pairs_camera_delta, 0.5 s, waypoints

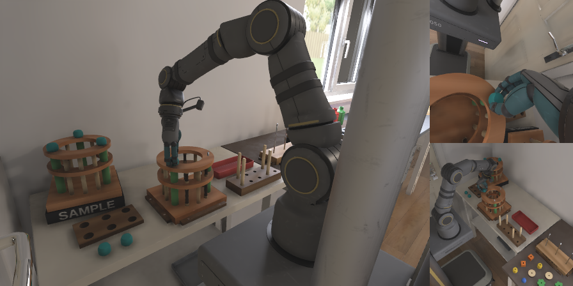R -114 44 658, -2 84 54, -7 54 -84, 20, tips 13 23 104, 20 55 105, 5 56 105. Base. Camera 442, 3 -94 -34

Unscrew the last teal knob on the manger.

position x=+0 y=+0 z=+0 rotation rx=+0.9 ry=-39.0 rz=-14.8 grip=-15 thumb thumb_x=-2 thumb_y=+12 thumb_z=-4 index index_x=+0 index_y=-5 index_z=-1 middle middle_x=+0 middle_y=-7 middle_z=-2 | base forward=+0 left=+0 turn_left=+0.0
